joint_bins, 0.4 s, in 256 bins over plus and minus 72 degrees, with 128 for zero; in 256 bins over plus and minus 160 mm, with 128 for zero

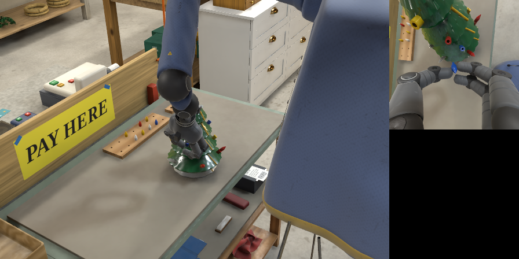R joints 105 9 -134 128 -75 -19 28, 576 -144 180, 28 -36 -89, -96 -2 -30, 4, tips 0 -14 158, 15 14 160, -15 10 159. Torso joints 864. Base. Camera -152 899 1070, 46 -70 -54, -85 -53 -3

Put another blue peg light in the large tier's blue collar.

125 129 122 131 129 121 118 4 128 128 128 128 128 128 128 128 128 128 128 128 128
